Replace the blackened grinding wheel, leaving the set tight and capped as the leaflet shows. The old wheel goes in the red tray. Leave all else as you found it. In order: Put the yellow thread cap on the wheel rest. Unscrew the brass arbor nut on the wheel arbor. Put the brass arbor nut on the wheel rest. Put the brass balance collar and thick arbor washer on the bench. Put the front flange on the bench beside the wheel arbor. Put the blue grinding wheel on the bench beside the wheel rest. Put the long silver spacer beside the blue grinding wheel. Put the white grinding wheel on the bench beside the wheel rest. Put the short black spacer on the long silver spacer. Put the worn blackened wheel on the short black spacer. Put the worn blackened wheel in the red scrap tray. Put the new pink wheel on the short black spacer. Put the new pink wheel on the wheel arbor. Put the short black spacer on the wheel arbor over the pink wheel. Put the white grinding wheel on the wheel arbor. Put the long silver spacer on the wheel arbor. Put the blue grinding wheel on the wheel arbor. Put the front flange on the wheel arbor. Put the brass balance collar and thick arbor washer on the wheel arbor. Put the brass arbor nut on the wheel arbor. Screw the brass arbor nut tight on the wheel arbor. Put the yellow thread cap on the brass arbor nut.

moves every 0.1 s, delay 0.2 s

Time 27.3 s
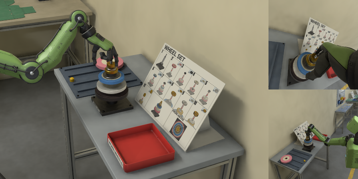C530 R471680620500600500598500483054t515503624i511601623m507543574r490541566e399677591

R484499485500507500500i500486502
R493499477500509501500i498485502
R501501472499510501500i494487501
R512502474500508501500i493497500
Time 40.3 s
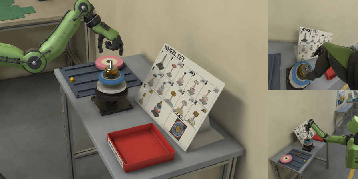C530 R479666616503599510596500471050t515502624i515591625m506544574r490540566e404666592

R499501500
R500508500500501500500
R499517500500502500500
R499527500500504500500
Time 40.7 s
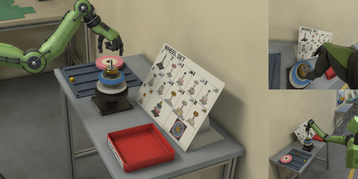C530 R479667616503599510596500471050t515502624i515591625m506544574r490540566e404666592

R500533500500504500500
R500531500500504500500
R500526500500503500500
R499519500500502500500
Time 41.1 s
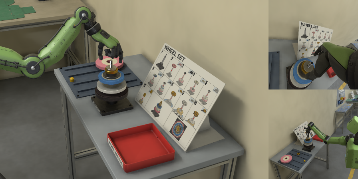C530 R479676616504599510594500467050t515502624i515591625m506544574r490540566e402673590

R499514501
R500507501
hold
hold
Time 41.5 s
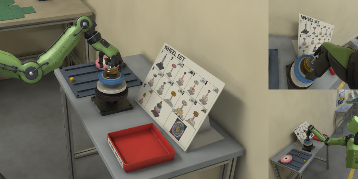C530 R479685616504599510593500464050t515502624i515591625m506544574r490540566e400677588

hold
Rt500508500i501492500
Rt500512500i501488500
Rt500511500i500488500
Rt500510500i500489500
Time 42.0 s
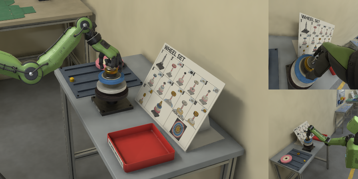C530 R479686616504599509593500464044t515506625i515586625m506544574r490540566e400678588

Rt500501500i500497500
Rt500510499i501489499m500500498r500501498
Rt501518497i502481497m501500497r500500497
Rt501521497i502478496
R499496500t501523497i502477496m500500497r500500497
R500491500i502477496m500500497r500500497
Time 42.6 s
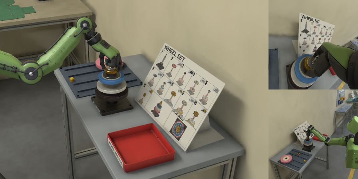C530 R479686616504599509593500464035t515513624i515580625m506544572r490541564e400678588

R500484500500499500500t501522496m500500497
R499478500500498500500m500500497r500501497
R499473500500497500500
R499473500500497500500i503477496m500500497r500501497
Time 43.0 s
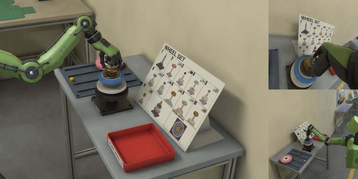C530 R479683616503599510593500464034t515513625i515580625m506544568r490540561e400676589

R500472500500497500500
R500469500500496500500m500500497r500501498
R500464500500495499500
R499460500500493499500
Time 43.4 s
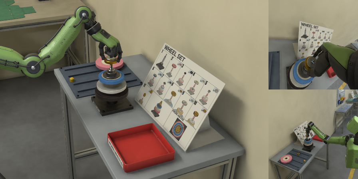C530 R479673616503599510595500468034t515513624i515580625m506544565r490541557e403670590

R498464494500496500500
R496475483500502500500
R494499473500510500500
R493526469500518500500
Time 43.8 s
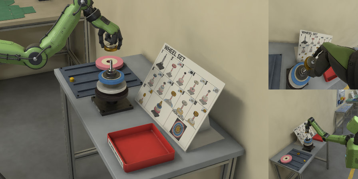C530 R479658616503599510597500476034t515513624i515580625m506544563r490542556e405661593

R493545468500523500500
R493551468500524500500
R492551467500524500500
R491550467500524500500
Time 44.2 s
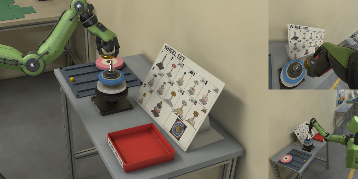C530 R476666604505599510589500455034t515513624i515580625m506544563r490542556e404668583

R491549468500524500500
R492549468500524501500t503522496m500501499r500501499
R493549468500524501500
R493549468500524500500
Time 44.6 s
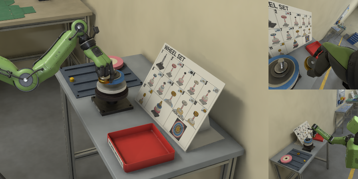C530 R473687591508599507569500427034t514513624i515580625m506544563r490542556e399679572

R492549470500523500500
R493548473500521500500
R494542480500516500500
R496532489
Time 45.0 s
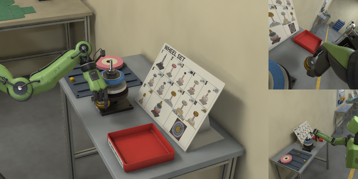C530 R471708578509599504540500408034t516513624i515580625m506545562r490543555e394685565

R498519496
R499507499500500500500
hold
hold
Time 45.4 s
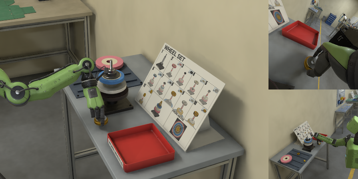C530 R469723572510599503527500404034t516513624i515580625m506545562r490543555e391689564

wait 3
R499498500
hold
R499498500
hold
hold
R499504500500500499500
R499509500
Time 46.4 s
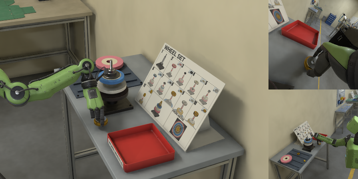C530 R469723572510600502527500404034t516513624i515580625m506545562r490543555e391689564

R499512501
R499510501500499500500t501522496
R499508500
R500505500
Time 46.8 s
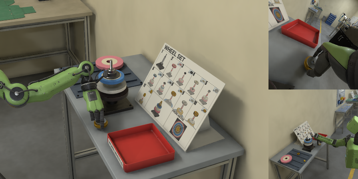C530 R469726572510599503527500404034t516513624i515580625m506545562r490543555e390690564

R500502500
hold
hold
R499500501t500517498i501482498
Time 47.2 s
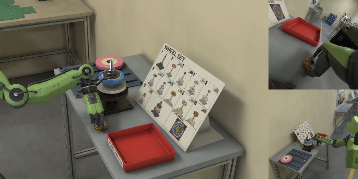C530 R469729572510599503527500404034t516513624i515580625m506545562r490543555e390691564

Rt500506500i500494500
Rt500499500i500501500
R500500500t500498500i500502500
Rt500497500i500503500
Rt500496500i500504500
Rt500492500i500507500m500499505r500498504
Rt500494500m500498507r500497506
Rm500498508r500498508
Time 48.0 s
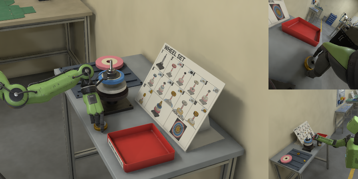C530 R469729572510599503527500404040t516509625i515584626m506545562r490543555e390691564

Rm500500506
R500498500m500501505r500500504
R500491501r500500503
R500481501500501500500
